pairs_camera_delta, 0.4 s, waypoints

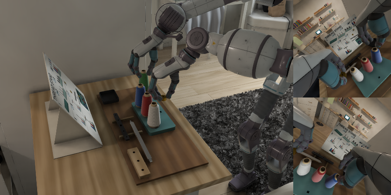R -13 -109 1270, -4 83 56, -96 13 -26, 24, tips 21 35 153, 34 78 155, 9 79 154. L 66 -11 1128, -1 84 54, 99 -8 14, 16, tips 22 -40 153, 34 -77 154, 8 -76 154. Camera 807, 0 -84 -54

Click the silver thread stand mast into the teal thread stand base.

R: position x=-29 y=+65 z=-70 rotation rx=+0.5 ry=-2.3 rz=+0.5 grip=-3 thumb thumb_x=+0 thumb_y=+2 thumb_z=+0 index index_x=+0 index_y=+0 index_z=+0 middle middle_x=+0 middle_y=+0 middle_z=+1 | L: position x=+95 y=+45 z=-71 rotation rx=+0.3 ry=-1.9 rz=-1.8 grip=-15 thumb thumb_x=+1 thumb_y=-10 thumb_z=-3 index index_x=-1 index_y=+4 index_z=-1 middle middle_x=+0 middle_y=+4 middle_z=-1
